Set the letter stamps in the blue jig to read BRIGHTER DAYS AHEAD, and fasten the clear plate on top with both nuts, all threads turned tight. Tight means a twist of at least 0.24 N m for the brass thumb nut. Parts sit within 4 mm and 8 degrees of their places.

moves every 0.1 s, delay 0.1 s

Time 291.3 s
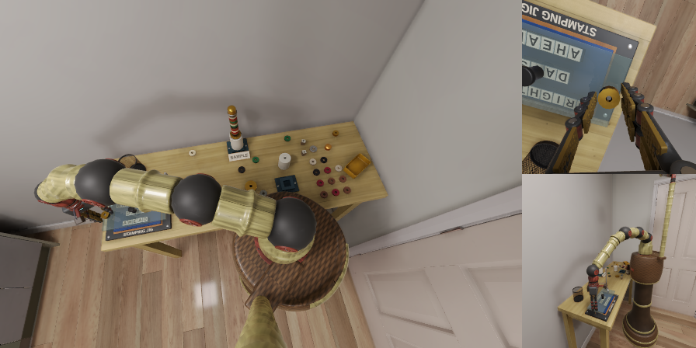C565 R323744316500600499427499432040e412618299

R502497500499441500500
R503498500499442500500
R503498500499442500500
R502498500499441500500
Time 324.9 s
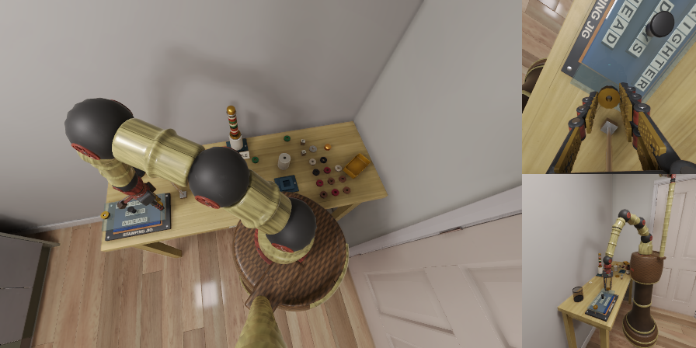C565 R382743327499600501444499583034e430581310

R501498500501557499506
R501498500501554500500
R501498500500535500500
R501498500500514500500
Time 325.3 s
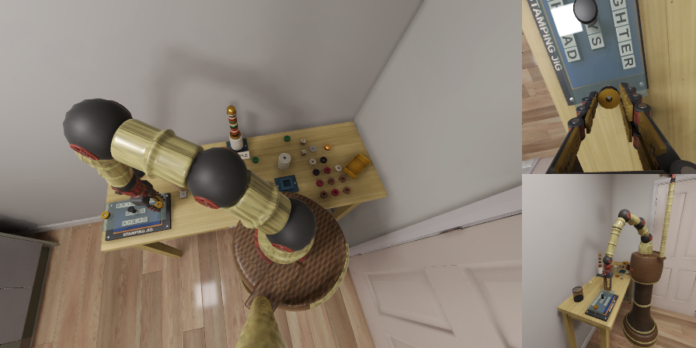C565 R382743327501600501510499600040e430582310

hold
hold
hold
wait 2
R502498501500478501500
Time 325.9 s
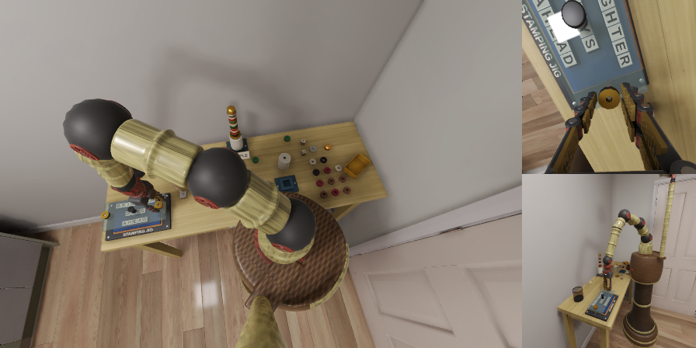C565 R382743327501600501512499599040e430582310

R502498501499455501500
R502498500499444500500
R501498500500443500500
R501498500500443500500
